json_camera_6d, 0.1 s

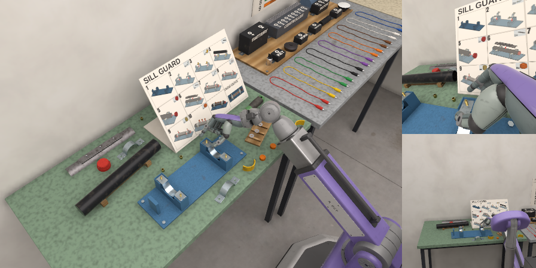R 26 17 1115, -60 79 11, -70 -59 40, 23, tips 16 18 122, 15 79 123, 7 34 79, -8 29 71, -18 32 62. Base. Camera 929, -2 -66 -75
{"arm": {"position": [0.026, 0.017, 1.115], "rotation": [-0.385, -0.161, -0.909, -0.704, -0.586, 0.402], "gripper": 0.023, "thumb": [0.016, 0.018, 0.122], "index": [0.015, 0.079, 0.123], "middle": [0.007, 0.034, 0.079], "ring": [-0.008, 0.029, 0.071], "little": [-0.018, 0.032, 0.062]}, "base": [0.000, 0.000, 0.000]}

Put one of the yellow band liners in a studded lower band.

{"arm": {"position": [0.026, 0.005, 1.100], "rotation": [-0.385, -0.162, -0.909, -0.704, -0.585, 0.402], "gripper": 0.022, "thumb": [0.015, 0.019, 0.122], "index": [0.016, 0.076, 0.123], "middle": [0.006, 0.035, 0.082], "ring": [-0.009, 0.031, 0.077], "little": [-0.018, 0.033, 0.070]}, "base": [0.000, 0.000, 0.000]}
